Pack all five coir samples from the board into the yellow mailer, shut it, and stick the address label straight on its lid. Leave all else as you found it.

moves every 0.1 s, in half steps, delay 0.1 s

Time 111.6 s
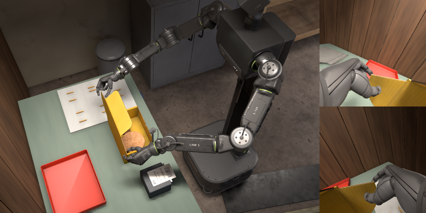C554 R440837507478553419404500527013t513521604i513556605m506536562r492533555l483533550e529819589 L473837427426553541549500587012t513478605i513444605m505464562r492466556l482468550e596802423

Rt499504500i500496500 Lt500496500i500505500
Rt499504500i500496500 Lt500496500i500505500
R510502497500502500500t499504500i500496500e485486490 L508502501t500495500i500505500
R520502499498510500500t500504500i500496500e500502488 L517504508502492502500t500495500i501505500e475512523
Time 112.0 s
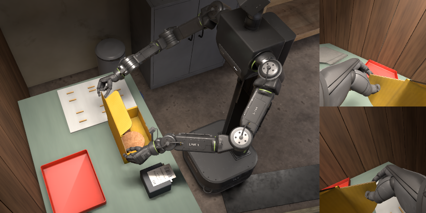C554 R440837506477553419404500527006t512526604i513552605m506536562r492533555l483533550e529819589 L473837427426553541549500587004t513473605i513450606m505464562r492466556l482468550e596802423

R532502502494518501500t500504500i500496500 L528504516503482506500t500495500i501506500e486530526
R544502500492526503500t500504500i500496500 L535504525505474509500t500495500i500500499
R551500499491528505500t500504500 L536502531505470511500t500497499i500504499r500500499
R551500493491530505500t501501499 L533500537505470511500t501492497i502509497m500500498r500500498l500499499
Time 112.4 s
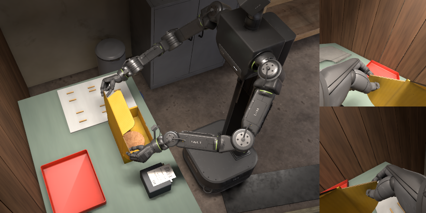C554 R444837507468550420407500537000t512530604i513549606m506536562r492533555l483533550e534825588 L477837430420550534539500592000t512469605i513451606m505464562r492466556l482468550e599807425

R550502488491530505500t502505498i502492497m500500499r500501499l500500499 L529500540505470511500t502490495i503515494m500500497r500500497l501500498
R547502482491530507500t502509497i502487495m500500497r500500497l500500498 L525500542504470513500t502490496i502514494l501499498
R548502474491528507500t501511496i502487494 L518502545502472512500t503492497i501513494m500500497r500500498l501499498
R547502468491528507500t501508497i502488495m500500497l501500498 L514502548502472512500t503494498i502513495m500500498r500500498l501500498
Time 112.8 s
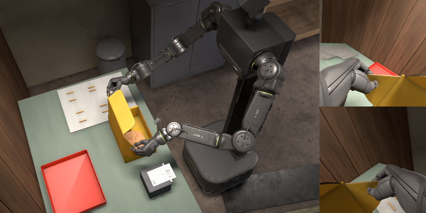C554 R450837506454546424415500552000t513536602i513548605m506537558r492534553l482533548e543832582 L480837435413545521523500597000t512464602i513453605m505464557r492466553l482467548e601814429

R545502463491528507500t500505498m500500498r500500498l501500498e526518437 L509502552503472510500m500500498r500500498l500500498
R539502461491528507500t500503499m500500498r500500498e514508441 L505502551503472510500m500500498r500500498l500500498
R536504458493526507500i502486495m500500498r500500498l500500498e501498446 L500502548503472510500i501514494r500500498l500500498
R530504455493526507500t500505498i502488495m500500498r500500498l500500498e497494443 L496502548501474510500t501492497m500500498r500500498e440536591
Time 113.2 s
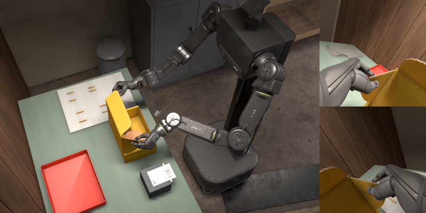C554 R456837502441540430424500565000t514535603i514546605m506537555r492533551l483533546e548836574 L480837442409540508509500600000t514466603i514455605m505464555r492466550l482467545e598820436

R526502455495524507500t500507497i502489496m500501498r500500498 L492502545501476510500i502512495m500499498r500500498l500499498e441536597
R519502464495518505500i502490496r500501498l500501498 L494502533501482508500e449526584
hold
Lr500499499l500499499
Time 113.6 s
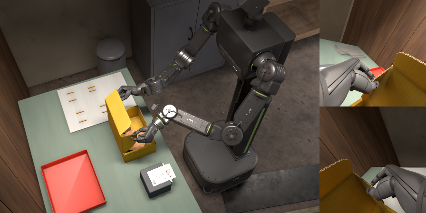C554 R458837497432537436432500573000t515534603i514546605m506538553r492534549l482534544e550836567 L479837447407536498498500600000t514467603i514454605m505463553r492466548l482466543e594826445

hold
Rt498509497m500500499r499501499l500501499
hold
R509502493 L505502505t500491497r499499499
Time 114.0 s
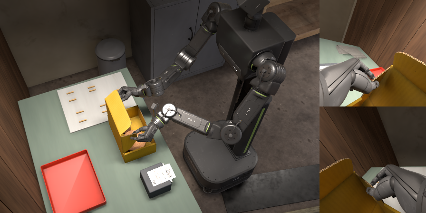C554 R458837497431536437432500574000t514534603i514547605m506538553r492535548l482535543e551836566 L479837447407536497496500600000t514467603i514454605m505463553r492465548l482465543e594826446

R522510499500496500500 L519510510e484508528
R535522506 L532522514500504500500e502522534
R549532512500494500500 L546532520500506500500e517534542
R555542515500492500500 L552542523502508500500e525538543
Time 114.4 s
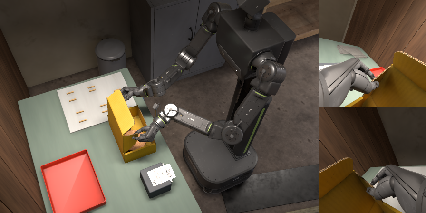C554 R462839498432536436432500573000t514534603i514547605m506538552r491535547l482535543e553838568 L482839449407536497497500600000t514467604i514454605m505463553r491465547l482465543e598829448

R555552515502492500500 L554552521e525534538
R553562515502492500500 L550562520502508500500
R547568514502492498500 L546568516500508498500
R540572515500492498500 L543572511500508498500
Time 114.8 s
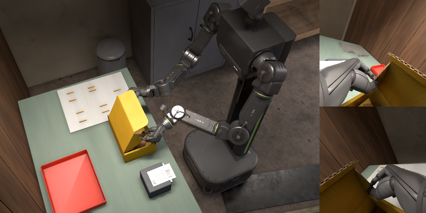C554 R470847502433536435430500571000t513534603i514547605m506538552r491535547l482535543e560841574 L490847452406535500500500600000t513467604i514454605m505463553r491465547l482465543e606835450

R533572514500492498500 L538574505500508498500
R527568513500492500500 L532570502
R519552508 L522552501
L514532500502504498500
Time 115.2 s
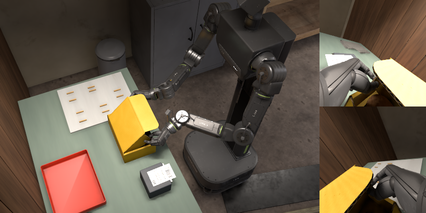C554 R474856505435536433428500569000t512533603i514546605m506538552r491535547l482535543e564843579 L495856453407536503503501600000t513468604i514455605m505463553r491465547l482465543e611837451

hold
R506508499502498498500
Rt502510496i501490496r500501499
hold
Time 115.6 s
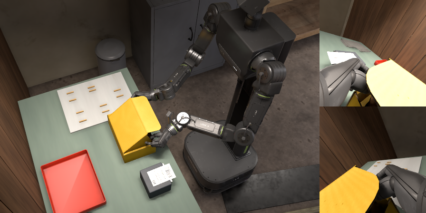C554 R474858505436536432427500569000t512533603i514546605m506538552r491535547l482535543e565844579 L495858453407536504504500600000t513468604i514455605m505463553r491465547l482465543e612837451

hold
Lt501492497i501509496
Lt500497499i500503499
R504502498 Lt500501500i500499500
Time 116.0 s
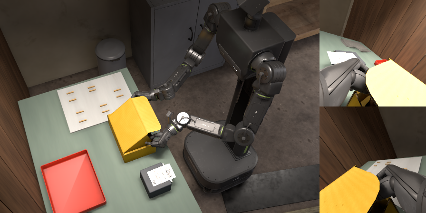C554 R474858505436536432427500569000t512533603i514546604m506538552r492536547l482535543e565844579 L495858453407536504504500600000t512468604i514454605m505463553r491465547l482465543e612837451

Lt500501500i500499500
Lt500502500i500499500
Lt500503500i500498500
L504502498t500506500i499494500m500500501r500500501l500501501
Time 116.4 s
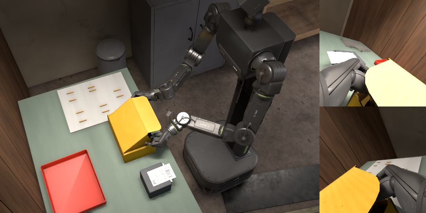C554 R474858505436536432427500569000t512533603i514546604m506538552r492536547l482535543e565844579 L495858454407536504504500600001t512470604i514451605m505463553r491465547l482465543e612837451

Lt500508501i499490500m500502503r500502503
Li499490500m500501506r500501505l500502504
Lm500500504r500501503l500501503
Lt500502500i500499500m500500502r500500502l501501505
